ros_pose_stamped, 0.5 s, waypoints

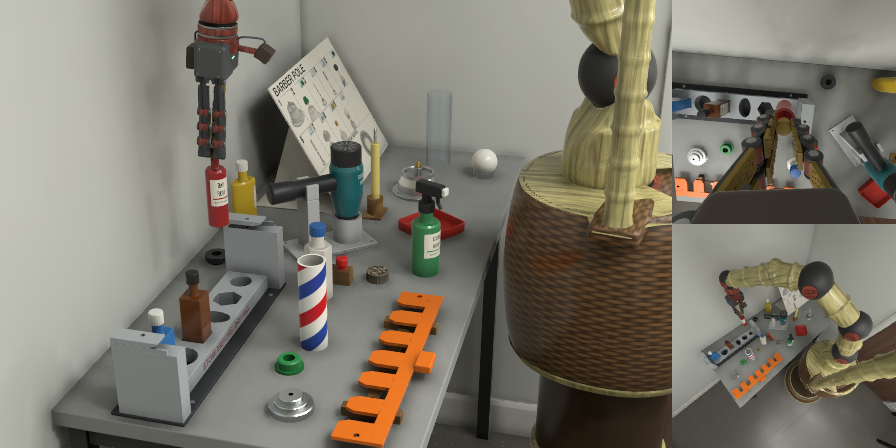R 612 355 291, 9 4 -100, 30 -95 -1, 18. Camera -294 1675 874, 42 -81 -42, -89 -45 -2
pose: {position: {x: 0.6120, y: 0.3553, z: 0.2905}, orientation: {x: -0.987, y: -0.152, z: -0.045, w: 0.013}}
gripper: {position: 0.0178}

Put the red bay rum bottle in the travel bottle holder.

pose: {position: {x: 0.5857, y: 0.3456, z: 0.2417}, orientation: {x: -0.995, y: -0.092, z: -0.043, w: 0.008}}
gripper: {position: 0.0004}
